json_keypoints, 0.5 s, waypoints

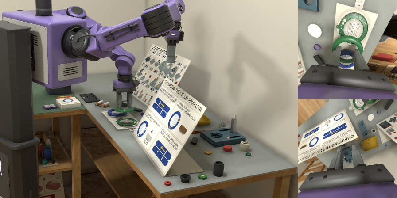R 432 -323 338, 0 0 -100, 68 74 0, 28. L 412 -75 72, 0 1 -100, -93 36 0, 39. Base. Camera -912 -1469 742, 69 65 -31, 69 -72 4
{"right": {"points": [431.9, -322.3, 457.6, 415.2, -340.3, 337.7, 447.9, -304.8, 337.5]}, "left": {"points": [412.0, -75.7, 192.3, 384.4, -64.5, 72.4, 439.5, -85.5, 72.2]}, "base": [0.0, 0.0, 0.000]}

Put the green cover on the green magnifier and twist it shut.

{"right": {"points": [431.3, -322.9, 457.4, 415.0, -340.1, 337.3, 447.7, -304.6, 337.5]}, "left": {"points": [382.2, -122.2, 164.5, 353.7, -111.2, 44.4, 411.2, -133.7, 44.6]}}
